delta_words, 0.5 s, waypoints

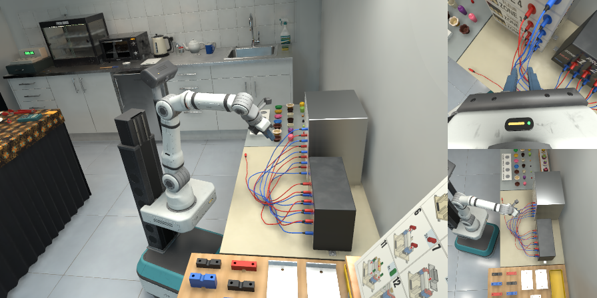R 126 651 1230, 47 84 29, 52 0 -85, 21. Base. Camera 909, -5 49 87, 99 11 0

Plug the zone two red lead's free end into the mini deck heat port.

R left 57 down 68 away 148 tipaway 1 ccw 28
